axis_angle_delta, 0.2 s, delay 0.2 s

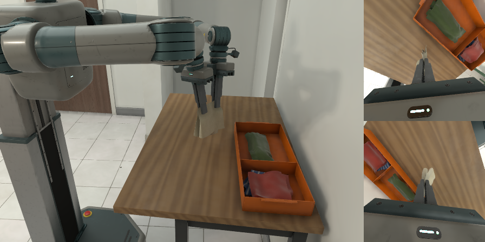R 557 78 179, 18 1 -98, -73 67 -13, 4. L 605 136 181, 0 -19 -98, 74 -66 13, 4. Base. Camera 615 -899 625, -12 88 -45, 99 14 -1

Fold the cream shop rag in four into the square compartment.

right position: 0.4 -0.8 0.2; rotation: -0.22 0.02 0.98 1.5; gripper: 0.1
left position: 0.2 -0.7 0.2; rotation: -0.16 -0.19 0.97 1.7; gripper: 0.1
base: 0.0 0.0 0.0
